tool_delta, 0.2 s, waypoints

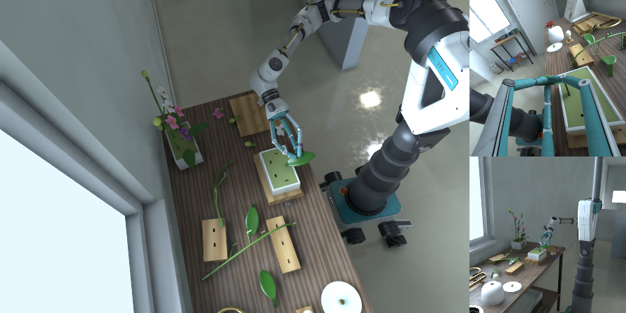R 114 934 489, 35 38 -85, -66 75 6, 7, tips 0 -8 199, 8 3 198, -11 6 199. Base. Camera 1079, -9 88 47, 99 10 0

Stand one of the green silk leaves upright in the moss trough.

R494503498502505494493t500503499i499502500m503499499 B500500500
